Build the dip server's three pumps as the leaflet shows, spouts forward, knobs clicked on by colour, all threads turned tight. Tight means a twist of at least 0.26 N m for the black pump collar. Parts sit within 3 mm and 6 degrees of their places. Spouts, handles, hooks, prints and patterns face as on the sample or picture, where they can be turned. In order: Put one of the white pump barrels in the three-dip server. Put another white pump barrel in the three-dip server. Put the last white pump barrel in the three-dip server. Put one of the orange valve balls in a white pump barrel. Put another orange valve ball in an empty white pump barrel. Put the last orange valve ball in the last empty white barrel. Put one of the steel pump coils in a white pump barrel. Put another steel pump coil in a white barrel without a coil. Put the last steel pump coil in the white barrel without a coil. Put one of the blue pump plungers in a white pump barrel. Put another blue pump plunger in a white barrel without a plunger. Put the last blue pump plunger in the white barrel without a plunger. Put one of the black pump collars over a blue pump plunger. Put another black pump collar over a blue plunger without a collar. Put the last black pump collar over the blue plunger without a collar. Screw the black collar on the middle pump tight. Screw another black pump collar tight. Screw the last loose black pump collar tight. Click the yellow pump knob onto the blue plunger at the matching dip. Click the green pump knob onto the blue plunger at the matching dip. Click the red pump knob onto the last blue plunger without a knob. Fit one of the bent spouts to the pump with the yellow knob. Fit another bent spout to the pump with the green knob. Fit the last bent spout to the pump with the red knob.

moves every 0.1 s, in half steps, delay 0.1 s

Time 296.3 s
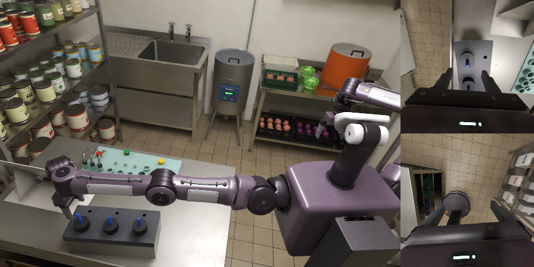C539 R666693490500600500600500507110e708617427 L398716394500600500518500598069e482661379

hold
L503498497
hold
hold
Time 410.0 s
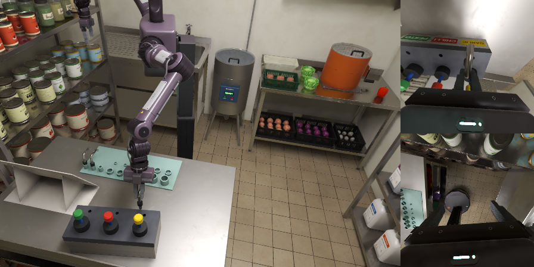C539 R338656659500600500491500600110e399580703 L453724414498594466600501495012e489614489

L516504484
L508504498
L504500501
hold
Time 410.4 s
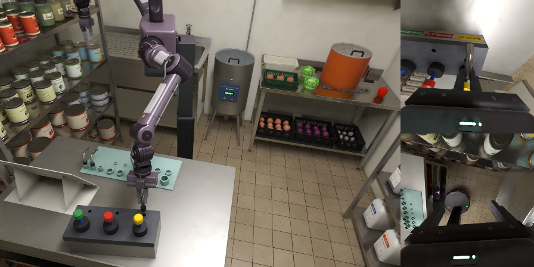C539 R338656659500600500491500600110e399580703 L456725410498594466600500496012e487615488

hold
hold
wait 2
L501506504
L503512503497500499500
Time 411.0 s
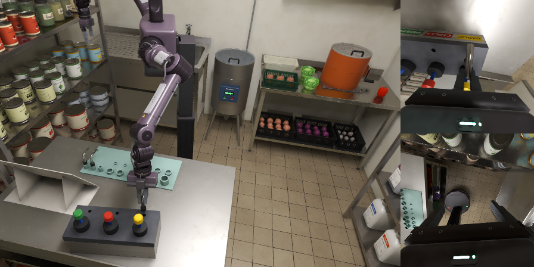C539 R338656659500600500491500600110e400580703 L456725410498594466600500496012e487615488

L503514501
L503514503
L501516502
L503518503
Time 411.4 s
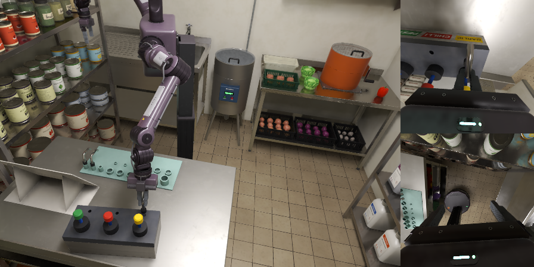C539 R338656659500600500491500600110e400580703 L456729410499594465600500496012e486616487

L503522501
L503524501
L503522501
L503518501
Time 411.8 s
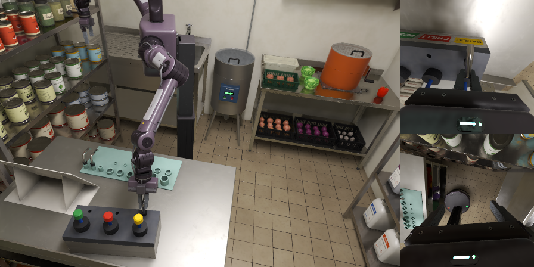C539 R338656660500600500491500600110e399580703 L456734410499594465600500496012e483618486

L503518501
L501520504
L501528504
L503534501
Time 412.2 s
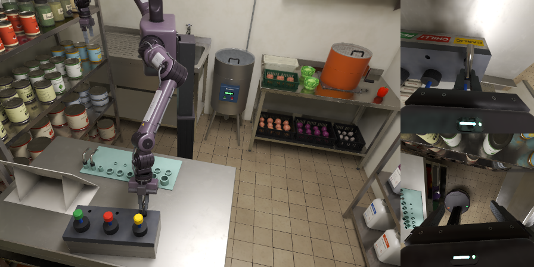C539 R338656661500600500491500600110e399579702 L456735410498593464600500496012e482620485

hold
hold
hold
hold
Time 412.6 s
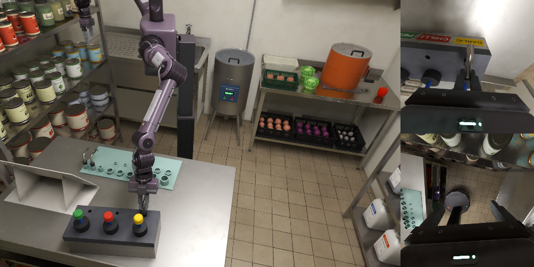C539 R338656661500600500491500600110e399579702 L456735410498593464600500496012e482620484

L503540501
L503542501
L501546502
L501548502506502498500
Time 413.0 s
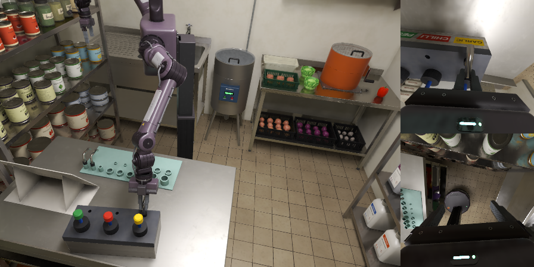C539 R338656661500600500491500600110e399579702 L456735410498593463600500496012e481620484

hold
hold
hold
hold
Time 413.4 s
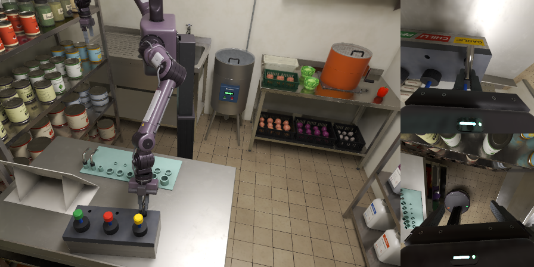C539 R338656661500600500491500600110e399579702 L456735410498593463600500496012e481621484

L502534506
L502522506
L502512506e505500503
L502502506504502499514e504502501
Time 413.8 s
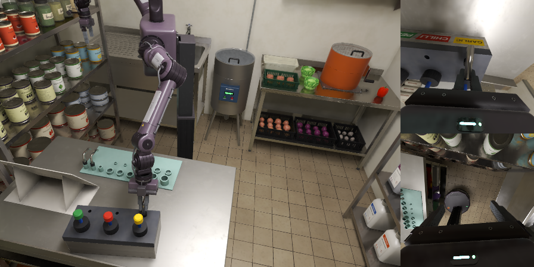C539 R338656660500600500491500600110e399580702 L456736410498593464600500496012e481620484

hold
L502500506
hold
hold
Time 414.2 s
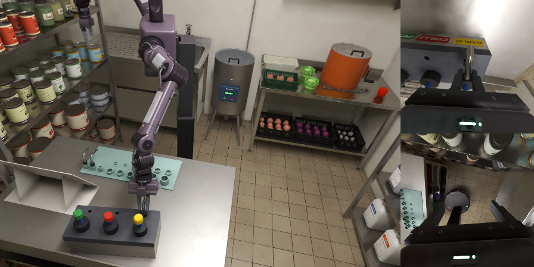C539 R338656659500600500491500600110e399579702 L456736410499594465600500495026e483620485

hold
L503496501
L503484503
L503468503
L501458504
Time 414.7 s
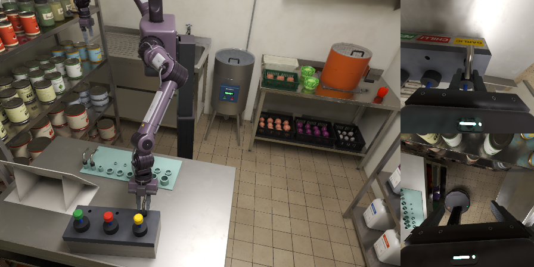C539 R338656659500600500491500600110e400579703 L456735410499594465600500495026e483619485

L496454508
L478466528
L459484549500502500504
L443500565e508500504
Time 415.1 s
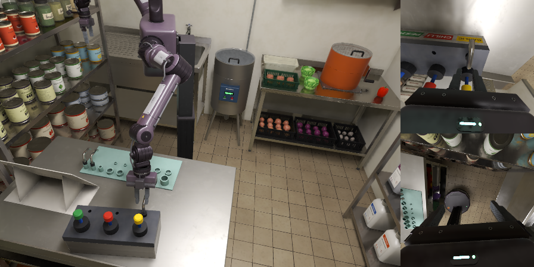C539 R338656660500600500491500600110e399579703 L454726413499594465600500495026e487615488

L432510575498504501500e502508499
L428516581e492506494
L430518582498504501500e484512489
L429516580e479514486
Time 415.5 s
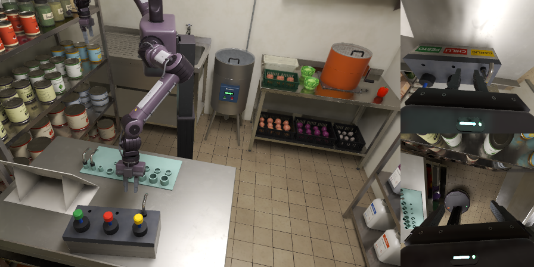C539 R338656660500600500491500600110e399579702 L439728428498593464600500493030e487615488

L429516580500504500500e471518482
L430516582500504500500e463524478
L428516581498504501500
L428518581498504501500
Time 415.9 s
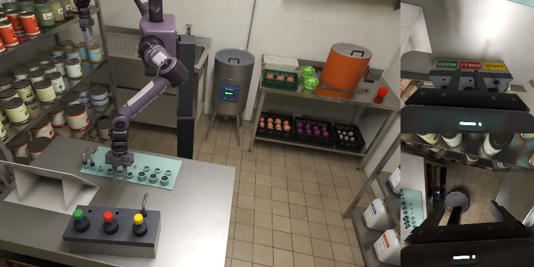C539 R338656659500600500491500600110e399579703 L423732445497593464599500490030e482619485

L430518582498504501500
L430516582
L429516580500504500500
L429516580498504501500
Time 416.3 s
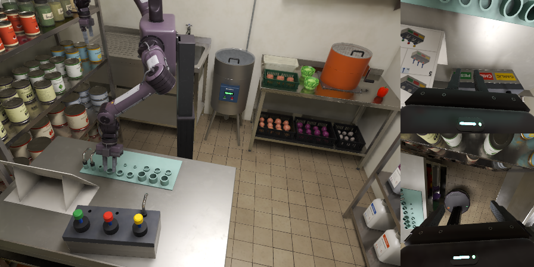C539 R338656659500600500491500600110e399579703 L407736463495593462599500487030e469624480

L430516582498504501500
L429516580
L429516580500504500500
L429516580498504501500
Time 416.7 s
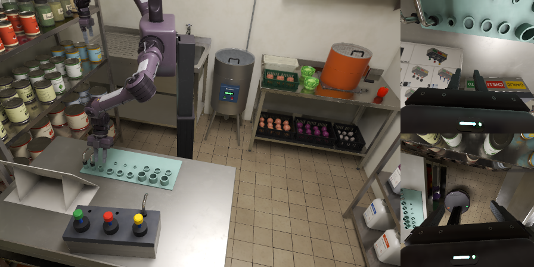C539 R338656659500600500491500600110e400579703 L390740480494592462599500484030e450633477

L433516579498504501500
L442518567e410532527
L455520555498502501500e423526529
L469516535e449520523
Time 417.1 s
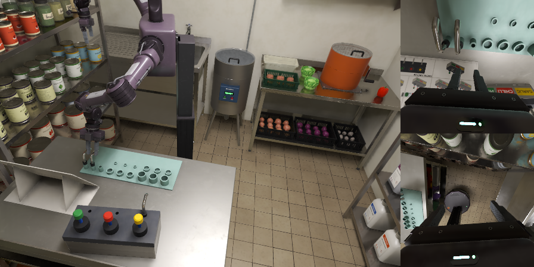C539 R338656660500600500491500600110e400579703 L375744496493592461598500482030e429641482

L487514519e473512513
L498508507
hold
L502500499
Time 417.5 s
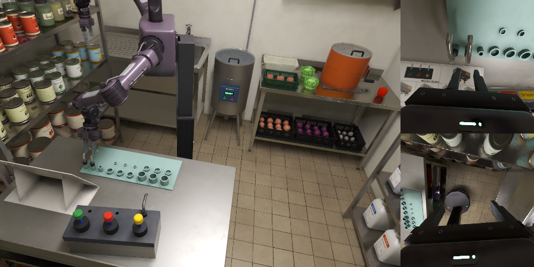C539 R338656660500600500491500600110e400579703 L370747501492592461598500481030e422644485

hold
hold
hold
hold
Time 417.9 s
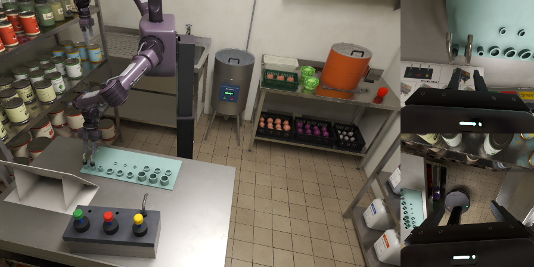C539 R338656660500600500491500600110e400579703 L370747501492592461598500481030e422644485

hold
L503508501502500499500
L503520501
L503532503
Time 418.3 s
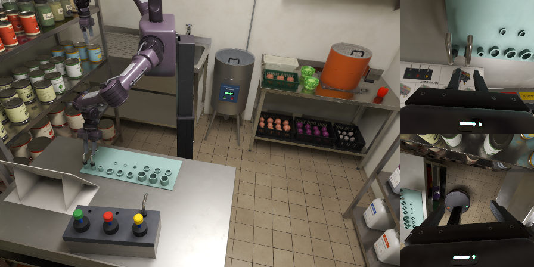C539 R338656660500600500491500600110e400579703 L370749501493592461598500481030e422645485

L501538502
L501534502
L503524501
L503510501
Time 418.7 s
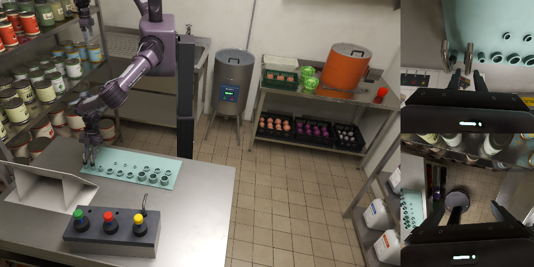C539 R338656660500600500491500600110e400579703 L370756501493592461598500481030e420648486

hold
L503498501
L503498501501500502477
hold
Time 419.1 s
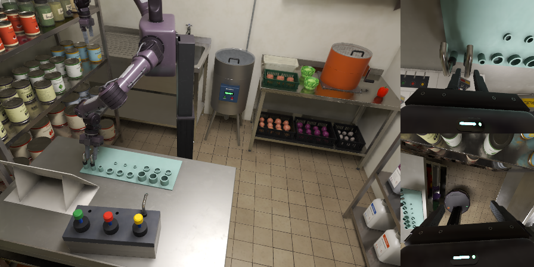C539 R338656660500600500491500600110e400579703 L370757501493592462598500481030e420648487

L503498501500500500500
hold
hold
hold
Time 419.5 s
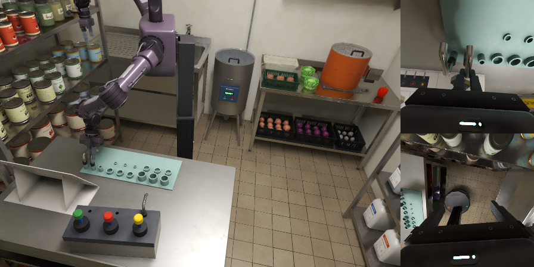C539 R338656660500600500491500600110e400579703 L370757501493592462598500481012e420648486

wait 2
L501484502
L501468502
L501450504
L505442503
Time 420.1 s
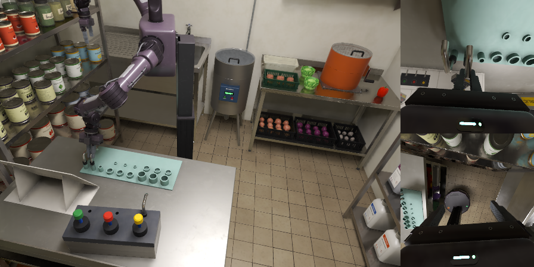C539 R338656660500600500491500600110e400579703 L370754501493592462598500481012e421647486

L515444487
L527454466500498500500
L542460442502496499500
L553464426502494499500
